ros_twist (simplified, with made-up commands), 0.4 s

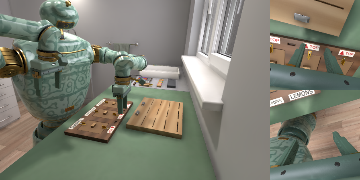R 323 -168 168, -15 -5 -99, 33 -95 0, 84. L 531 40 62, 1 -1 -100, 33 -94 1, 46. Base. Camera 926 -443 377, -53 78 -34, 82 57 2

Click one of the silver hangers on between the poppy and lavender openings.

right_twist: {linear: {x: 0.000, y: 0.000, z: 0.000}, angular: {x: 0.00, y: 0.00, z: 0.00}}
right_gripper: {position: 0.084}
left_twist: {linear: {x: 0.012, y: 0.273, z: 0.028}, angular: {x: 0.01, y: -0.02, z: -0.02}}
left_gripper: {position: 0.046}
cmd_vel: {linear: {x: 0.000, y: 0.000}, angular: {z: 0.000}}
